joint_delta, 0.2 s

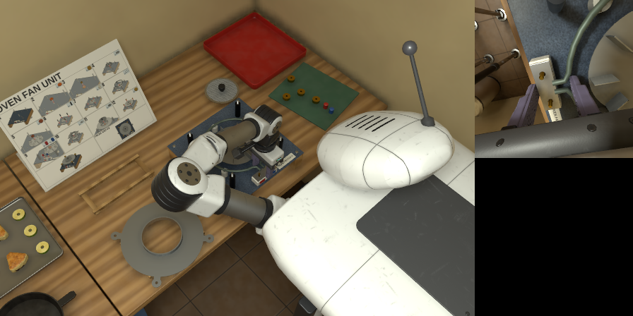R joints -56 122 89 142 68 66 -172, 521 -95 96, 0 0 -100, 100 1 0, 46. Torso joints 643. Base. Camera -26 486 1311, 42 -37 -83, -66 -75 0

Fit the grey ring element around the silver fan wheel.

R501500502500502499499515 B500500500
